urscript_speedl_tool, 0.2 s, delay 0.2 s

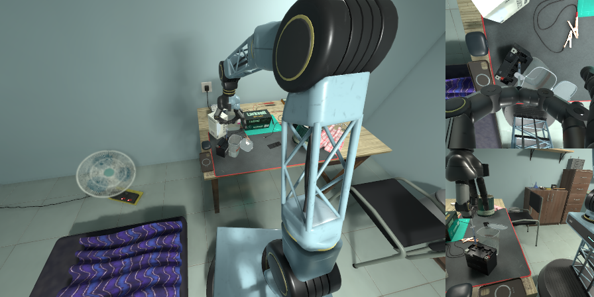R 27 527 664, -1 100 -1, 100 1 6, 0, tips 0 -12 158, 30 95 176, 0 6 160, -30 94 176. Base. Head 2 48. Camera 1496, 0 74 67, 100 0 0

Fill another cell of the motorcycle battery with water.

speedl(in_tool([-0.001, 0.002, 0.029, 0.00, 0.00, 0.00]), a=5)
rq_move(255)
set_thumb([0.000, 0.000, 0.000])
set_index([0.000, 0.000, 0.000])
set_middle([0.000, 0.000, 0.000])
set_ring([0.000, 0.000, 0.000])
set_base([0.000, 0.000, 0.00])
set_head([0.00, 0.00])
